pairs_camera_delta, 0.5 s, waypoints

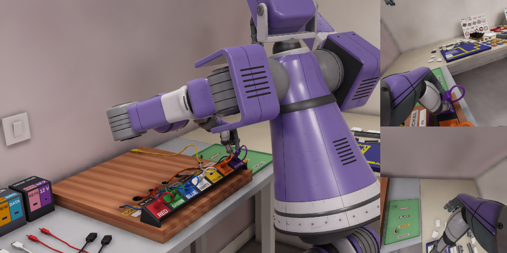R 267 -330 1750, 13 97 -19, -19 21 96, 96, tips 15 -12 123, 21 106 124, 4 106 125, -13 107 122. L 148 86 1529, 34 94 9, -56 28 -78, 7, tips 15 -31 124, 15 -61 126, 7 -45 62, -10 -43 56. Base. Camera 645, -5 -96 -29

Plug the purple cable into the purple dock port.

R: position x=+0 y=-1 z=+0 rotation rx=-0.4 ry=+0.0 rz=-0.1 thumb thumb_x=+0 thumb_y=+0 thumb_z=+0 | L: position x=+2 y=+0 z=+6 rotation rx=+0.3 ry=-0.3 rz=+0.1 grip=-7 thumb thumb_x=+2 thumb_y=-15 thumb_z=-5 index index_x=+3 index_y=+15 index_z=-5 middle middle_x=+0 middle_y=+0 middle_z=+0 ring ring_x=+0 ring_y=+1 ring_z=+1 | base forward=+0 left=+0 turn_left=+0.0
